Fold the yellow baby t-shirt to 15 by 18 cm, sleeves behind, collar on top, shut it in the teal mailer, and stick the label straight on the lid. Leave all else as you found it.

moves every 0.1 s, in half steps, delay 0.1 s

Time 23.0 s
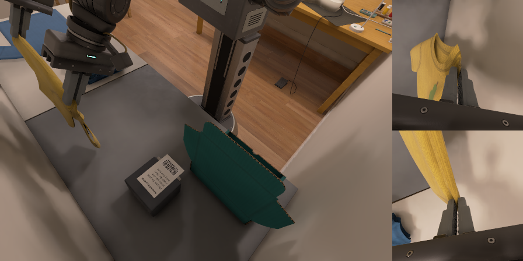C554 R393580376459582460441443443005e422516464 L444580323459582460441443443004e532510346

hold
hold
R505504505 L507504506
R511508513 L513508514
R521514522 L521514520
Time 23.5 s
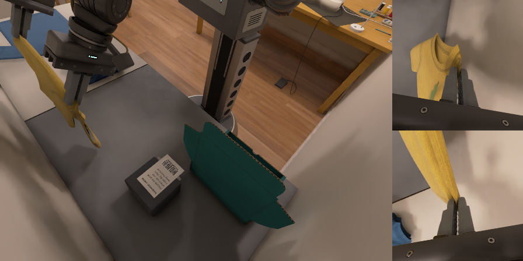C554 R393581376459582460441443443005e422516464 L445581323459582460441443443004e532510346

R528518528 L526518528
R531524531 L529522531
R531526531 L531524531e517500492
R530528527 L532528529502500501500e514500493
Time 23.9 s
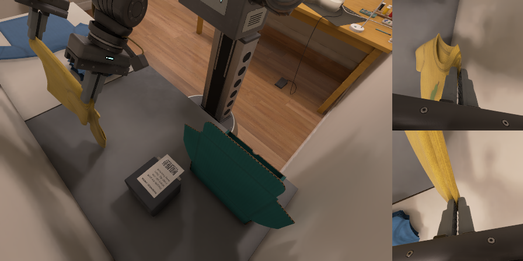C554 R399585382459582460441443443005e419516468 L450585329459582460441443443004e535511344

R528530526 L531530525
R528534526501500498500 L531534525
R528536526 L529536524501500498500
R530540527 L530540527
